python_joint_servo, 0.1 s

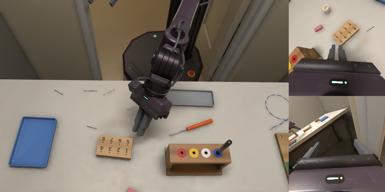R joints -21 42 -57 104 39 13 -138, 337 -85 9, 87 45 -20, 37 -86 -34, 110. L joints 9 -4 34 95 2 -60 -41, 552 481 62, 59 28 -76, 6 -95 -31, 10. Torso joints 772. Camera 715 679 721, -32 -37 -87, -81 59 5
right.servo_j([-0.375, 0.739, -0.999, 1.815, 0.672, 0.228, -2.414])
right.gripper.move(0.110)
left.servo_j([0.157, -0.062, 0.596, 1.650, 0.032, -1.039, -0.714])
left.gripper.move(0.010)
torso.move(0.772)

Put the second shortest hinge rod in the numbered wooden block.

left.servo_j([0.021, -0.020, 0.544, 1.741, -0.084, -1.001, -0.838])
